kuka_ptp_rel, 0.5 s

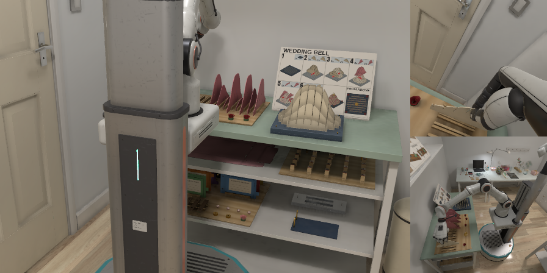R joints -9 42 79 31 67 -119, 685 259 908, -1 8 -100, 12 99 8, 0, tips 21 54 177, 24 71 178, 9 61 101, -14 57 90, -30 56 82. Torso joints 513. Base. Camera -1278 -541 1372, 89 29 -35, 32 -95 2

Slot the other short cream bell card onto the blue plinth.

PTP_REL {A1 0.03, A2 -0.68, A3 -0.28, A4 -0.71, A5 0.79, A6 0.57}
SET_middle({middle_x 0.0, middle_y 0.3, middle_z -6.9})
SET_ring({ring_x -0.8, ring_y 0.9, ring_z -7.6})
SET_little({little_x 0.1, little_y 2.2, little_z -6.3})
